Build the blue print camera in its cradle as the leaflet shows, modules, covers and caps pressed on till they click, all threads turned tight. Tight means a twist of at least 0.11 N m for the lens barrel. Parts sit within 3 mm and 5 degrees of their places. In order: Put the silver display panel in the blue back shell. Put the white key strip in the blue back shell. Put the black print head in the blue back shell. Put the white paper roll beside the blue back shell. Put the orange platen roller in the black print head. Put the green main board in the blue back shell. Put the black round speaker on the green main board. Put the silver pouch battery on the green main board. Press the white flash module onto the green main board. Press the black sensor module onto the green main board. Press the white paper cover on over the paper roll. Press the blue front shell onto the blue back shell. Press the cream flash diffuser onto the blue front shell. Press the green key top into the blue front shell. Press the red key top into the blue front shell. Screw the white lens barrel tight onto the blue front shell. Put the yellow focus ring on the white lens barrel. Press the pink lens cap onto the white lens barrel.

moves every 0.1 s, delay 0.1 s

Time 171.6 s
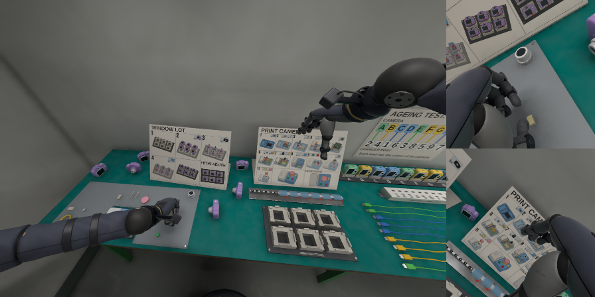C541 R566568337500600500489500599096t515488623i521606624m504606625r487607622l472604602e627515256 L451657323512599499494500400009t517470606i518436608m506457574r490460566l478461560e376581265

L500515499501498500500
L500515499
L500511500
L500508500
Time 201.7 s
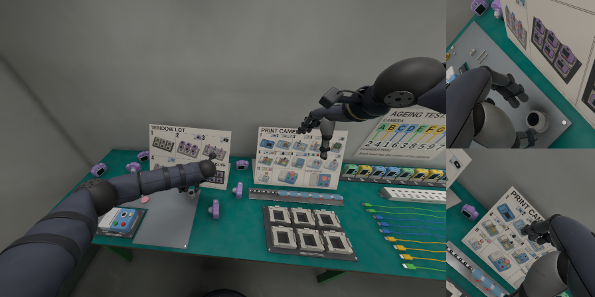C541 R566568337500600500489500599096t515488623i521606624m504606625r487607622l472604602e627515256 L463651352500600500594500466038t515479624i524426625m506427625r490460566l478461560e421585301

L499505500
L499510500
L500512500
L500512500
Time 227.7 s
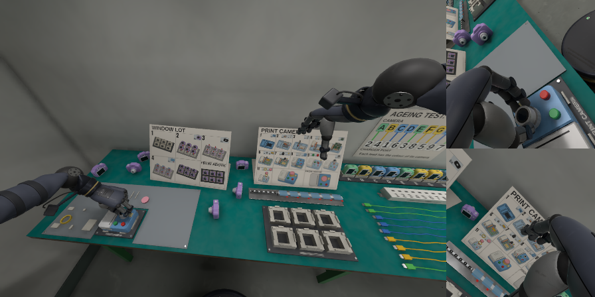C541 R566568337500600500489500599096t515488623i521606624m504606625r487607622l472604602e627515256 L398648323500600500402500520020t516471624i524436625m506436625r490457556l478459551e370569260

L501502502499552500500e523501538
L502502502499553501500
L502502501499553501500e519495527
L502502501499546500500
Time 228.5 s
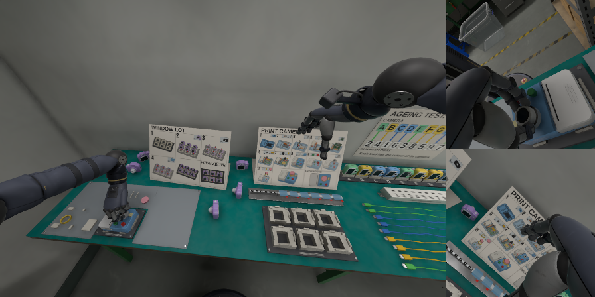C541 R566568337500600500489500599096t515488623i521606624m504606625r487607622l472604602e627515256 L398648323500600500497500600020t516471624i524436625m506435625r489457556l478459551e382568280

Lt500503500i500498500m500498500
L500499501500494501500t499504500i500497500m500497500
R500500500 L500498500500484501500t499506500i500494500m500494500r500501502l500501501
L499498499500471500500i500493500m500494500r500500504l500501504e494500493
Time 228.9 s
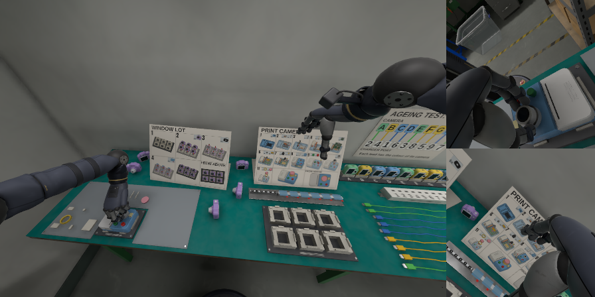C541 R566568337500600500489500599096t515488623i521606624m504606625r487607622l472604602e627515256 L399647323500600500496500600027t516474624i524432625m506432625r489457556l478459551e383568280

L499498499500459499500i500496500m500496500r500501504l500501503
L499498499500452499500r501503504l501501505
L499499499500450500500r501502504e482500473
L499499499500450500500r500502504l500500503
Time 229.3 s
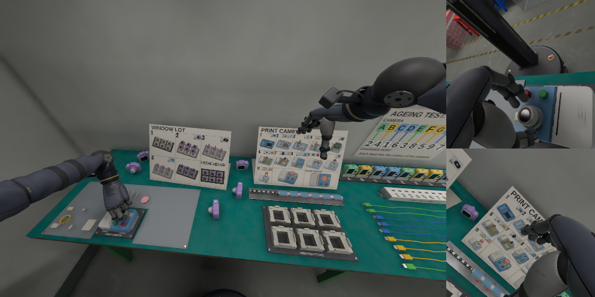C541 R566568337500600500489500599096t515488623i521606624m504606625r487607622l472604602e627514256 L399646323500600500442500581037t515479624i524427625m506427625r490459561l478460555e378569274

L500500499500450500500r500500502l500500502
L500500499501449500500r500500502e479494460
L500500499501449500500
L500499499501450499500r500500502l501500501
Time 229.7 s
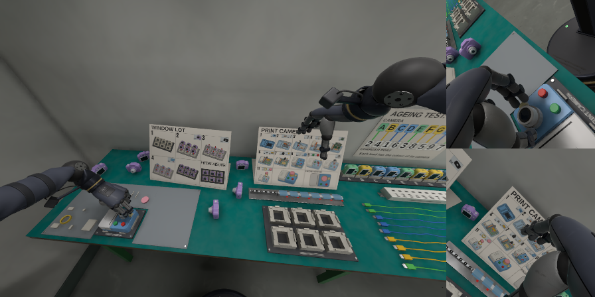C541 R566568337500600500489500599096t515488623i521606624m504606625r487607622l472604602e627514256 L398646323499600499402499518037t515479624i524427625m506427625r490460564l478460558e370568260

L501500499501450499500l501501501
L501500500501454500500
L501500499501462500500e494489476
L501500499501467500500
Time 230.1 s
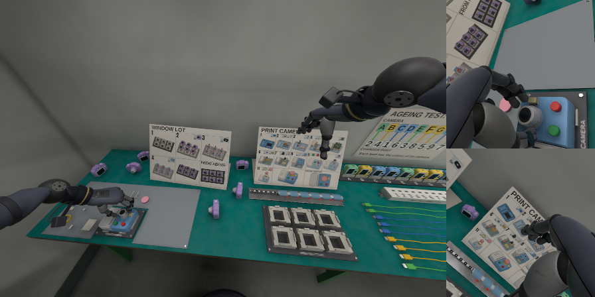C541 R566568337500600500489500599096t515488623i521606624m504606625r487607622l472604602e627514256 L398646323500600499416499446037t515479624i524427625m506427625r490460566l479461559e364564243

L500500500501470500500
L501500499500473500500
L501499499500475500500
L501499500500477500500
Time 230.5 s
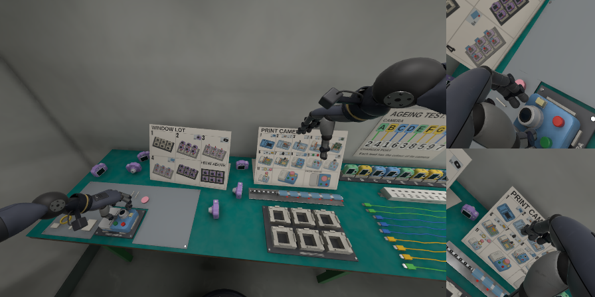C541 R566568337500600500489500599096t515488623i521606624m504606625r487607622l472604602e627514256 L398647323500600500449499414037t515479624i524427625m506427625r490460566l479461560e363561236

L500500500500477500500
L500501500500474500500
L500500500500472500500
L500499501501472500500
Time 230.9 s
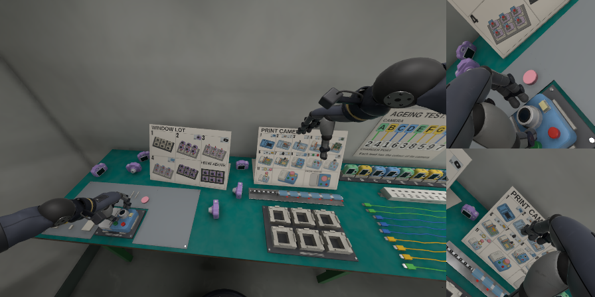C541 R566568337500600500489500599096t515488623i521606624m504606625r487607622l472604602e627514256 L399647322500600499484499401037t515479624i524427625m506427625r490460566l479461560e363562235

L500499501501468500500
L500500501500460500500
L501500501500454500500
L501500501500451501500
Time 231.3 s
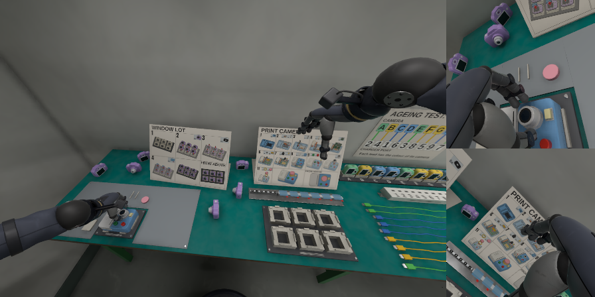C541 R566568337500600500489500599096t515488623i521606624m504606625r487607622l472604602e627514256 L399646323500600500534500406037t515479624i524427625m506427625r490460566l479461560e364565239

L500501501499449501500e513516542
L500502500499449500500
L501502500499453500500
L501503499499463500500e515511529
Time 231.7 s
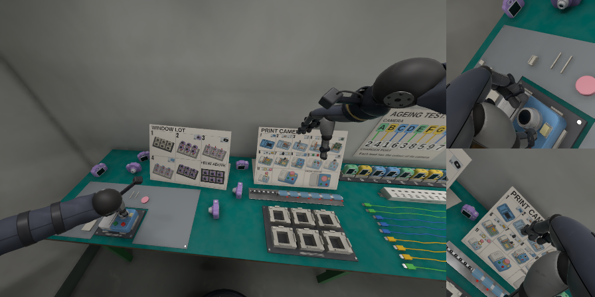C541 R566568337500600500489500599096t515488623i521606624m504606625r487607622l472604602e627514256 L399647323500600501590500455037t515479624i524427625m506427625r490460566l479461560e369572255

L500503499499476501500t500496500i500505500m500505500
L500501500499489501500
L500501500499497500500i500505500m500505500
Lt500497500i500505500m500505500
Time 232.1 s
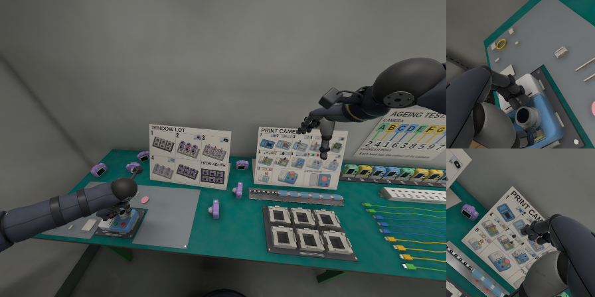C541 R566568337500600500489500599096t515488623i521606624m504606625r487607622l472604602e627514256 L399647323499600501600501493031t515476624i524431625m506431625r490460566l479461560e373576263

Lt500497500i500505500m500505500
Li500505500m500505500
Lt500497500i500505500m500500499
Lt500495499i499503499m500503498
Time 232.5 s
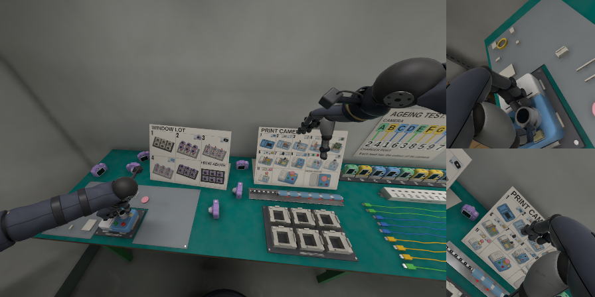C541 R566568337500600500489500599096t515488623i521606624m504606625r487607622l472604602e627514256 L399648323500600500600500493024t515474624i524436626m506435626r490460566l479461560e373576264

Lt501487497i498506498m500507497r500500498l500499498
Lt501483495i498508497m499509497r500500497l501500497
Lt501486496i499507498
Lt501486496i499508497r500500497l501500497
Lr500500497
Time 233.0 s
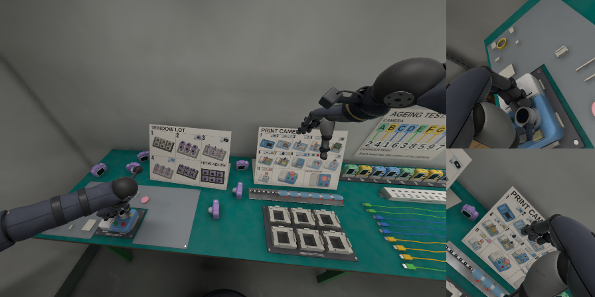C541 R566568337500600500489500599096t515488623i521606624m504606625r487607622l472604602e627514256 L399648323500600500600500493021t515472624i524437625m506436625r490461563l480461557e373576264

Li499508498l500500498
Lr500500497l500500498
L501500500500504500500
L500501499500514500500r500500497l500499498
L500502499500528500500
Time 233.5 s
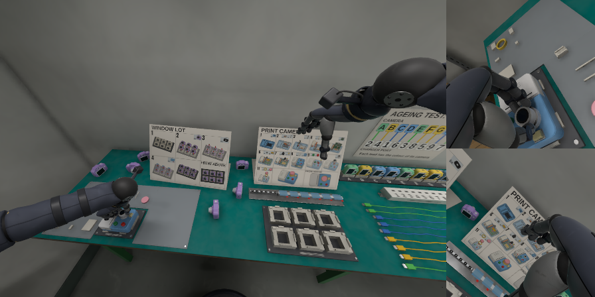C541 R566568337500600500489500599096t515488623i521606624m504606625r487607622l472604602e627514256 L399648323500600500600500491021t515472624i524437625m505436625r491461560l479461554e373576263

L500502499500542500500t501484495i498509497m500509497r499499498l500499498
L500502499500551499500t501481495i498510497m500510497
L500502499500554499500t501479493i498511496m500511496r500498499l500499499
R500500500 L499502499500553500500r500498499
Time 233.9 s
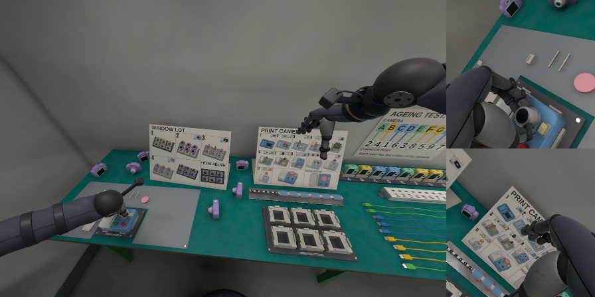C541 R566568337500600500489500599096t515488623i521606624m504606625r487607622l472604602e627515256 L399648323500600500578500437020t515472624i524437625m505436625r490460557l479460552e367571251

L499502499500549500500l500499499
L499502499500545500500r499498499e494483478
R499500501 L498502499500537499500
L498502499500529499500
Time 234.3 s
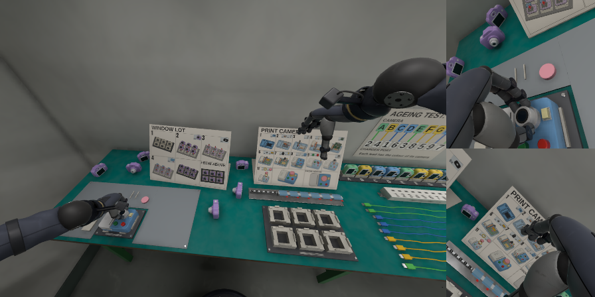C541 R566568337500600500489500599096t515488623i521606624m504606625r487607622l472604602e627515256 L399648323499600500514500401020t515471624i524437625m505436625r490458556l478458551e363563238

L498502499500524499500
L498502499500523500500
R500500500 L498502500500523500500
L498502500500523500500
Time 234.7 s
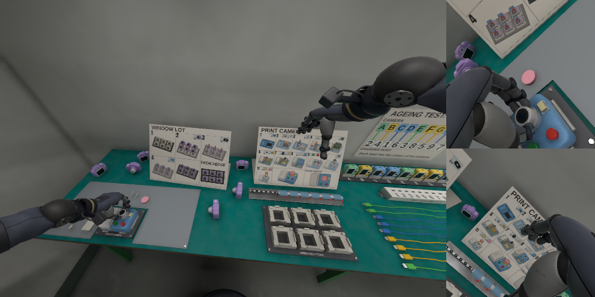C541 R566568337500600500489500599096t515488623i521606624m504606625r487607622l472604602e627514256 L399648323500600500473500404020t515471624i524437625m505436625r490457556l478458551e363561236

L498502500500523500500
L498502500499522500500
L498502500499522500500
R500500500 L499502501500527500500
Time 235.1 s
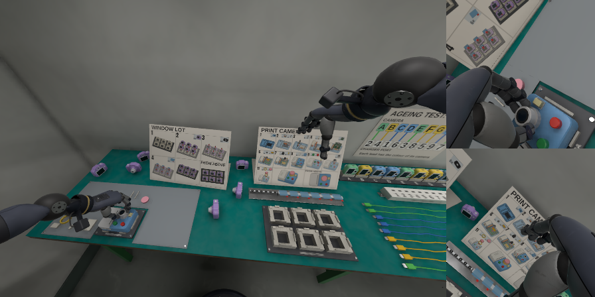C541 R566568337500600500489500599096t515488623i521606624m504606625r487607622l472604602e626514256 L398648323499600500442500418020t516471624i524437625m505436625r490457556l478458551e363561238

L499502501500535499500
L499501501499541499500
L499502502499547500500t499480493
L500502502500552500500
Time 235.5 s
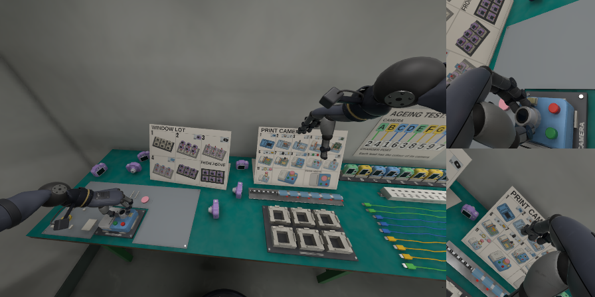C541 R566568337500600500489500599096t515488623i521606624m504606625r487607622l472604602e627515256 L398648323500600500410500457020t516471624i524437625m505436625r490457556l478458551e365564246

L500501501500554500500
L500502502499554500500e522507548
L500501502499554500500
L501501502499553500500
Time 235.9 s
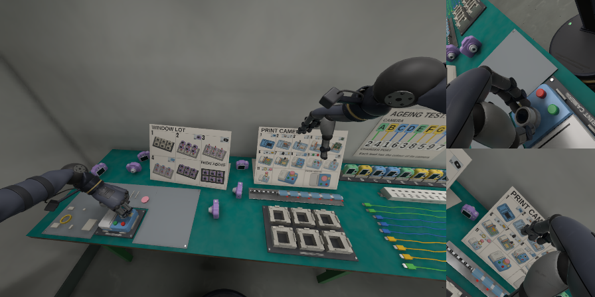C541 R566568337500600500489500599096t515488623i521606624m504606625r487607622l472604602e627515256 L398648323500600501406500535020t515472624i524438625m506437625r490457556l478458551e372569264

L501501502499543501500
L501501502499530501500e513498519
L501501502500523500500
L501501502500521500500m501509497
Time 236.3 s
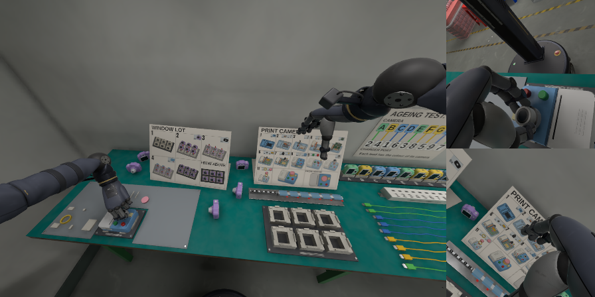C541 R566568337500600500489500599096t515488623i521606624m504606625r487607622l472604602e627515256 L398648323500600500446500584020t517472624i524437625m505437625r490457556l478458551e379569275

L500501501500519500500t496480493
L500501501500516501500
L500501501499514501500t494480493
L500501501500512500500
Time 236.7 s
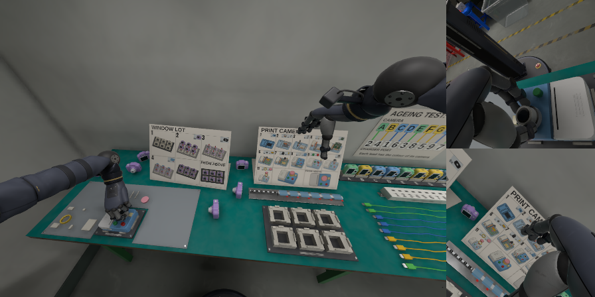C541 R566568337500600500489500599096t515488623i521606624m504606625r487607622l472604602e627514256 L399648323500600500471500596020t519471624i524436625m506437625r490457556l478458551e381569279

R499500501 L499501501500509500500
L499501501500506500500t493480493
hold
L500501501500502501500t491480493
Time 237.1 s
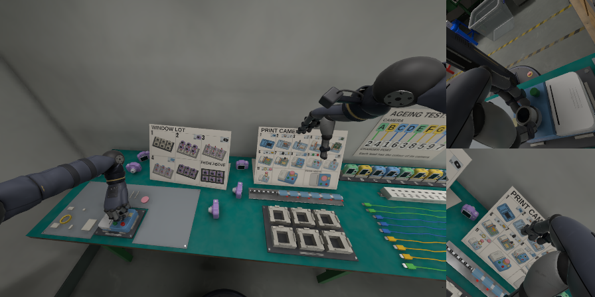C541 R566568337500600500489500599096t515488623i521606624m504606625r487607622l472604602e626514256 L398648323501600500484500599020t519471623i523436625m506437625r490457556l478458551e382569280

hold
L499501501500501500500
hold
Lt495485495i499510497m500506498
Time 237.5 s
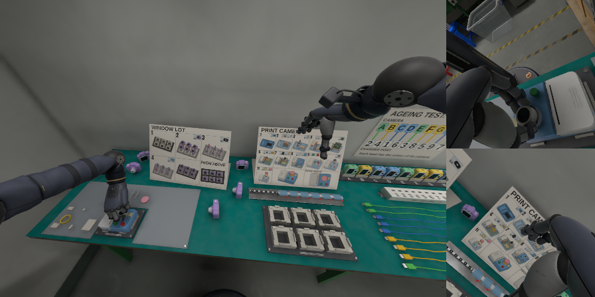C541 R566568337500600500489500599096t515488623i521606624m504606625r487607622l472604602e626514256 L399648323500600500485500599020t519471624i523436625m506437625r490457556l478458551e382569280

Lt497494498i500504499m500503499
Lt500501500i500499500m500499500
Lt499502500i500498500m500498500
L499501501t499503500i500497500m500497500
Lt499504500i500496500m500496500
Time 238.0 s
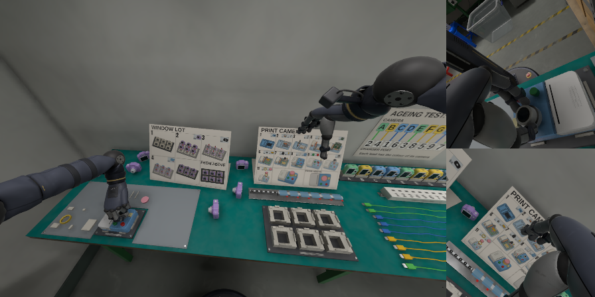C541 R566568337500600500489500599096t515488623i521606624m504606625r487607622l472604602e626514256 L398648323500600500485500599024t519473624i524434625m506435625r490457556l478458551e382569280

Lt498506500i500494500m500492500r500501502l500501501
Lt498504501m500491500r500502506l500502505
Lt497503501m500494500r500501505l500502504
Lm500499500r500501503l501501506
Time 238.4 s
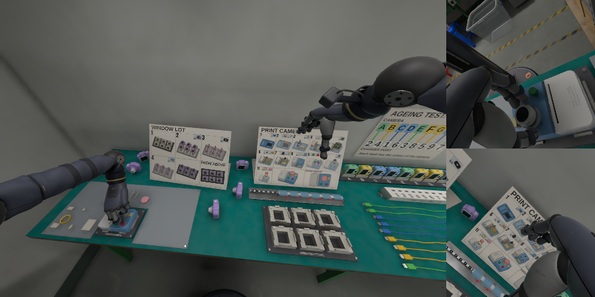C541 R566568337500600500489500599096t515488623i521606624m504606625r487607622l472604602e627514256 L398648323500600500485500599037t517479624i524428625m506427625r490459559l478460553e382569280

Lr500502503
L500496500r500502503l501500504
L500492500r500501503l500500502e499493501
R501500499 L501488500
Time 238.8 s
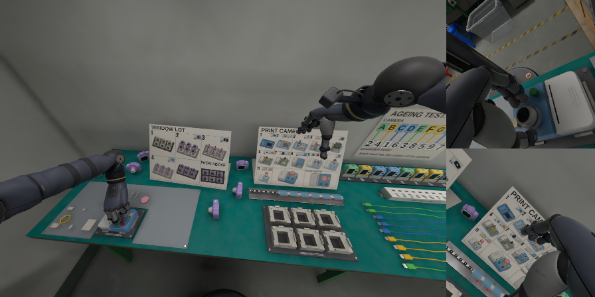C541 R566568337500600500489500599096t515488623i521606624m504606625r487607622l472604602e627514256 L398647323500600500485500599038t515479625i524427625m506427625r490461564l479461559e382569279

L501488500r500499502l500500501
L500492500
hold
hold
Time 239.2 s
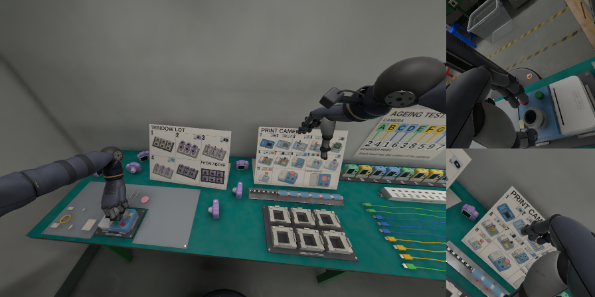C541 R566568337500600500489500599096t515488623i521606624m504606625r487607622l472604602e627515256 L399643323500600500485500599038t515479625i524427625m506427625r490460566l478461560e381566279

hold
Li500499500
R500500500 Lt500507501i499491502m499509495
Lt499518502i496480502m499524480
Lt500527500i495476500m499526464
Lt500526497i494477496m501519459
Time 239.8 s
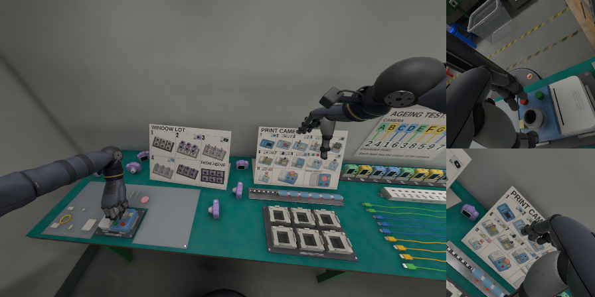C541 R566568337500600500489500599096t515488623i521606624m504606625r487607622l472604602e627515256 L399643323500600500485500599044t515486626i523418628m505438618r490460566l478461560e381566279

Li494486496m501507474
Li496492498m501502485
hold
Lm500500496
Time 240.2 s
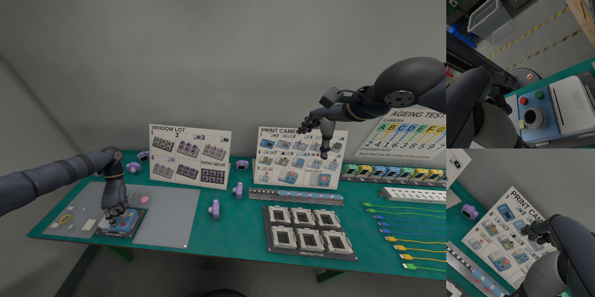C541 R566568337500600500489500599096t515488623i521606624m504606625r487607622l472604602e627515256 L399643323500600500485500599071t515512623i515394624m506456578r490460566l478461560e381566279

L500499500t500492501i500503501
L499496500500499500500t500484501i500510501
L498493500500497500500t500484498i500512501
L493493500500490500500t500487493i500512499
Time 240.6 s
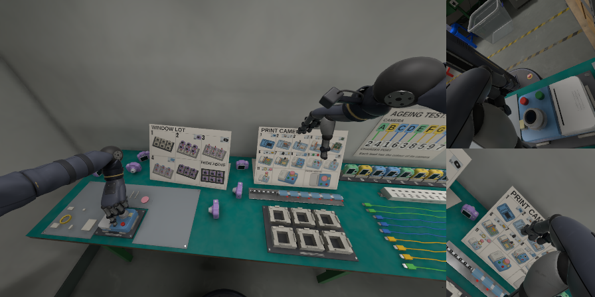C541 R566568337500600500489500599096t515488623i521606624m504606625r487607622l472604602e627515256 L398642323500600500485500599062t515505624i515399625m506456574r490460566l478461560e381566279

L487495500500482501500t500488485i500511490
L480497499500471501500t501490485i501513483
L474499499499462501500t500495491i501511484
L469500499499455501500t500498497i501505494e488500482
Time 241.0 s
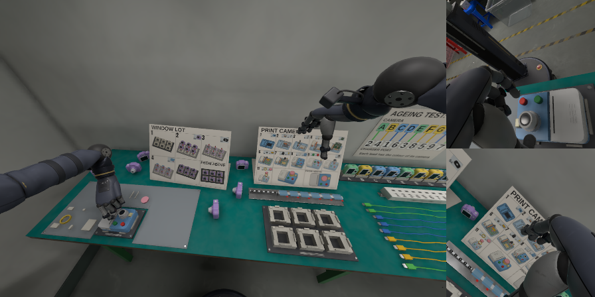C541 R566568337500600500489500599096t515488623i521606624m504606625r487607622l472604602e627515256 L393640323499600500458500591035t516487611i515418617m506456574r490460566l478461560e378566275

L468501500499452501500t500495498i499500503m500500499r500500499l501500499e487500480
L467500500499452501500t500498499i500500499m500500499r500500501l501500500e487500477
L467500500499452501500t500498500i500501498r501500500
L466499500499452501500t500494499i501508494m500500498r500500498l500500498
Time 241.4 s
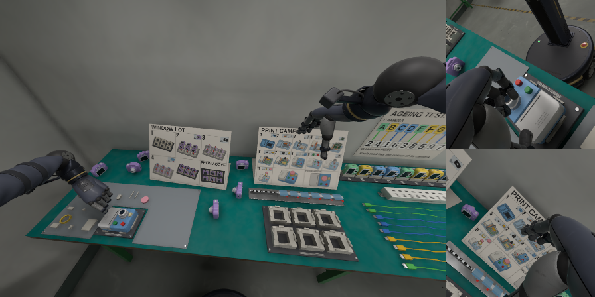C541 R566568337500600500489500599096t515488623i521606624m504606625r487607622l472604602e627515256 L379640323499600496409500541028t516482607i516422611m506456574r490460565l479461559e373566267

L466500499499452500500t501499499i500498500m500500501r500499500l500501500
L466500499499452500500t500500499i500500499m500500501r500500501
L467500499499452500500l500500501e488492465
L467500499499452499500i500501500e489491467
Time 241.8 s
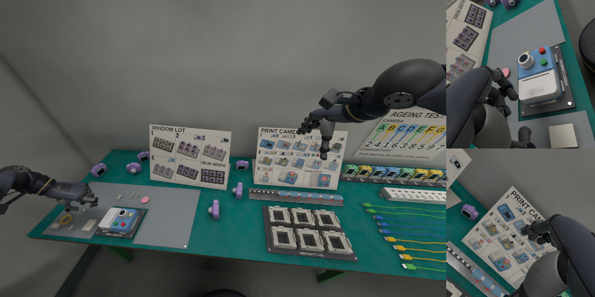C541 R566568337500600500489500599096t515488623i521606624m504606625r487607622l472604602e627515256 L364641323502600493405500468025t516480606i516424608m506456574r490460565l479461559e368567254

L467500499499452499500e491492467
L467500499500451499500e493490465
L468500499500452499500
L469500499500454499500
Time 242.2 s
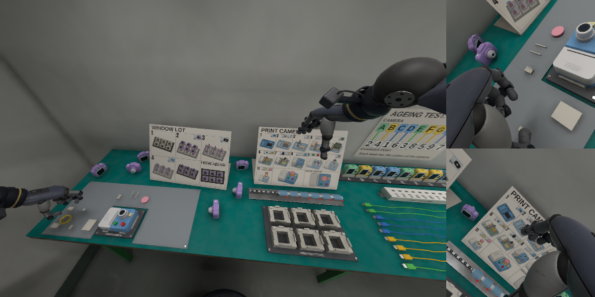C541 R566568337500600500489500599096t515488623i521606624m504606625r487607622l472604602e627515256 L349640322509600495453500412026t516481606i516425608m506456574r491460566l479461559e364563240

L471501499500456500500
L475507499500461500500
L479516500501467500500
L485526500501476500500
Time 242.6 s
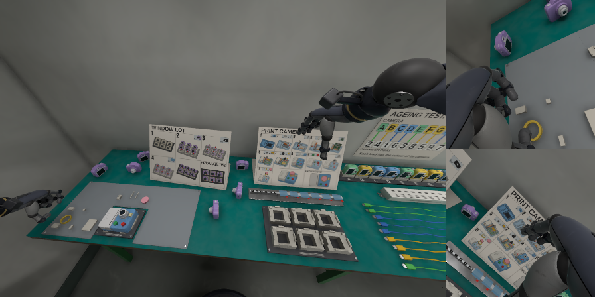C541 R566568337500600500489500599096t515488623i521606624m504606625r487607622l472604602e627515256 L336642322512599502518500402026t516481606i516425608m506456574r491460566l479461559e362560232

L492532500500486500500
L497530501500494500500
L499523501500498501500
L500513500
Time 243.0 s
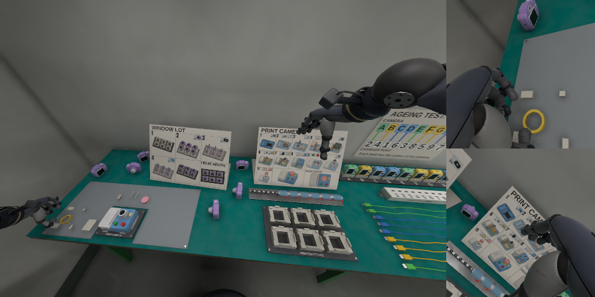C541 R566568337500600500489500599096t515488623i521606624m504606625r487607622l472604602e627515256 L331654322512599505543500410026t516481606i516425608m506456574r491460566l479461559e363564236

L501505499
hold
L500500500
hold
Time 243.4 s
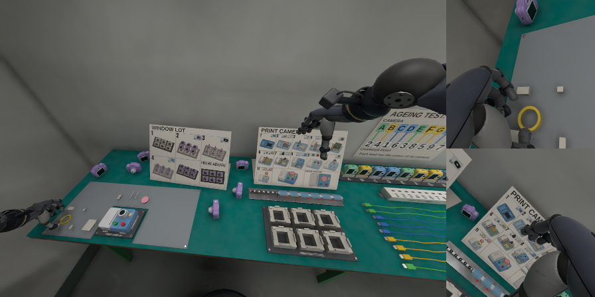C541 R566568337500600500489500599096t515488623i521606624m504606625r487607622l472604602e627515256 L331657322511599505543500410026t516481606i516425608m506456574r491460566l479461559e363565238

L499506501
L498514501
L498516501
L499513500
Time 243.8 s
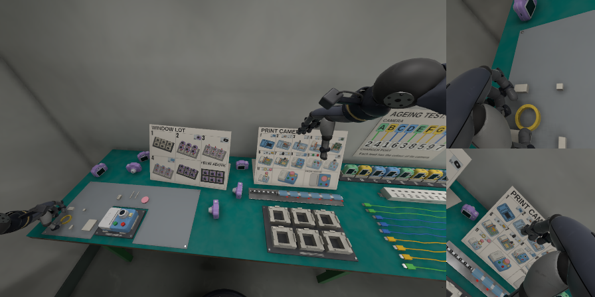C541 R566568337500600500489500599096t515488623i521606624m504606625r487607622l472604602e627515256 L330661322511599505543500410026t516481606i516425608m506456574r491460566l479461559e364567239

L500508500
L500505500
L500502500500500500500
hold
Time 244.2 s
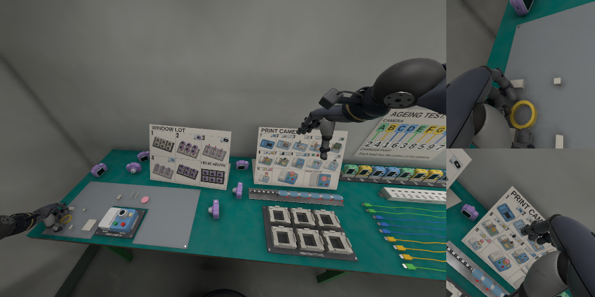C541 R566568337500600500489500599096t515488623i521606624m504606625r487607622l472604602e627515256 L330665322511599505543500410026t516481606i516425608m506456574r491460566l479461559e365570241

L500500500
Lt501495500i501505500
hold
Li501505500
Li500505500
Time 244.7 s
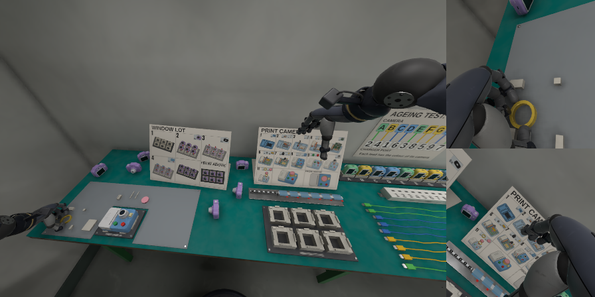C541 R566568337500600500489500599096t515488623i521606624m504606625r487607622l472604602e627515256 L330665322511599505543500410020t517477607i517429608m506456574r491460566l479461559e365570241

Lt500502500i500501500
Lt500500499i500503498m500500499r500500499
L500500500t500498499m500500497r500500497l500500498
L500498500t500496499i501505499
L500495500t500496499i501506499m500500497r500500497l501500497
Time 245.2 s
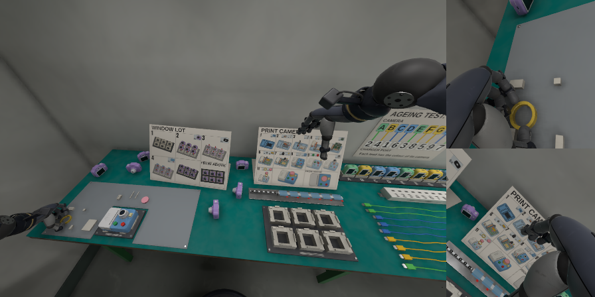C541 R566568337500600500489500599096t515488623i521606624m504606625r487607622l472604602e627515256 L330665322511599505543500410020t517478606i517431607m506456573r491460565l479461559e365570241

L500491500t500496498i501507498m500500497r500500497
L500487500t500494498i501508497m500500497l501499498
L500485500i501509497m500500497r499500497l500500498e498487496
L500486499t500493498m500500497l500500498
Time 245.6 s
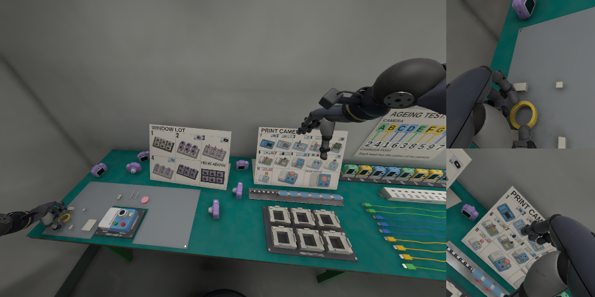C541 R566568337500600500489500599096t515488623i521606624m504606625r487607622l472604602e627515256 L330661322511599505543500410019t517478607i517431608m506456569r491460562l479461556e364568240

L500491500t500492497i501510496m500500497r500500497l500500498
hold
Li502510496m500500497r500499498l500499498
hold
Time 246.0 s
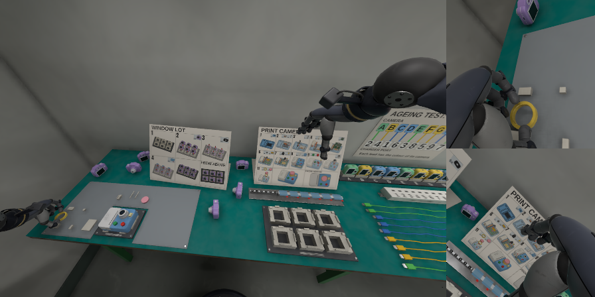C541 R566568337500600500489500599096t515488623i521606624m504606625r487607622l472604602e627515256 L330657322511599505543500410019t517478607i517431608m506456566r490460559l479460554e363564239

L500498500
L501490500m500499499r500499499l500499499
L502480500
L506472499
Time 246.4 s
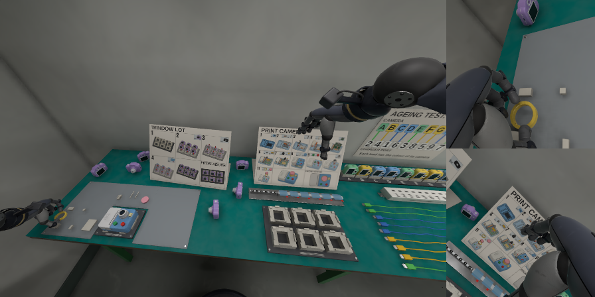C541 R566568337500600500489500599096t515488623i521606624m504606625r487607622l472604602e627515256 L331655322511599505543500410019t517478607i517431608m506456563r490459557l478459552e363564238

L515471499r500499499l500499499
L527479500
L539488501
L549495501
